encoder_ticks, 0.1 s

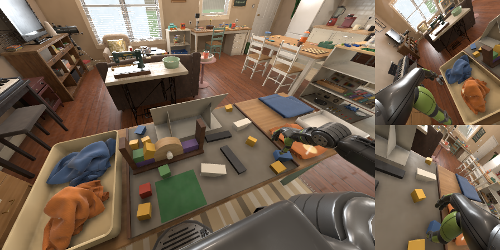R joints 104 122 -113 119 60 -51 32, 281 -557 895, 0 1 -100, 89 -45 -1, 62, tips 15 8 124, 24 86 126, 7 86 126, -10 40 66, -22 39 60. L joints -13 85 70 120 97 -109 27, 294 414 1196, 0 0 -100, -100 0 0, 96, tips 15 12 123, 23 -106 124, 6 -106 125, -10 -40 66, -21 -39 60. Torso joints 407. Base. Head -20 45. Camera 95 -28 1385, 67 -24 -71, -34 -94 0
3233,3441,761,3397,2728,1463,2414,62,15,8,124,24,86,126,7,86,126,-10,40,66,-22,39,60,1903,3014,2841,3415,3156,811,2354,96,15,12,123,23,-106,124,6,-106,125,-10,-40,66,-21,-39,60,407,0,0,2048,1821,2560

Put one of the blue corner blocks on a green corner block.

3215,3457,736,3316,2769,1544,2326,63,15,8,124,24,85,126,7,85,126,-10,40,66,-22,39,60,1903,3018,2842,3412,3158,810,2354,96,15,12,123,23,-106,124,6,-106,125,-10,-40,66,-21,-39,60,405,0,0,2048,1821,2560
